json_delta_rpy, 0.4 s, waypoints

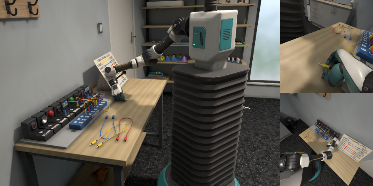R 276 -481 716, -37 21 -91, 49 87 0, 1, tips 18 34 106, 19 57 107, 6 44 68, -10 40 60, -21 39 55. Base. Camera 990 817 1307, -51 -79 -34, -83 55 -3

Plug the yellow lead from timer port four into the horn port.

{"arm": {"position": {"x": -0.4, "y": -0.8, "z": 12.8}, "rotation": {"roll": 0.0, "pitch": 0.1, "yaw": -0.1}, "grip": 0.00, "thumb": {"thumb_x": 2.0, "thumb_y": 19.1, "thumb_z": -11.0}, "index": {"index_x": 4.1, "index_y": -17.0, "index_z": -10.9}, "middle": {"middle_x": 0.0, "middle_y": 1.0, "middle_z": -3.4}, "ring": {"ring_x": 0.0, "ring_y": 1.0, "ring_z": -3.0}, "little": {"little_x": -0.4, "little_y": 1.0, "little_z": -2.5}}, "base": {"forward": -0.1, "left": 0.0, "turn_left": 0.0}}
